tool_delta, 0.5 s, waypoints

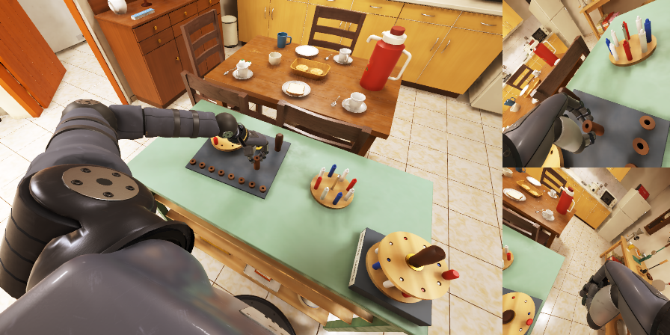R 515 268 127, 0 100 0, 63 0 78, 0, tips 21 44 80, 18 48 125, 6 44 75, -10 40 66, -23 39 60. L 21 608 510, 0 100 0, -85 0 -52, 17, tips 15 -29 124, 24 -61 125, 6 -61 125, -10 -40 65, -21 -39 59. Base. Head 39 52. Camera 673, 0 79 61, 100 0 0

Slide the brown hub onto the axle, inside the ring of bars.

R500500500t500500500i500500500m500499500r500500501l500499501 L500500495500500500484t502485496i498508498m500507496r500500495l501500496 B500500500
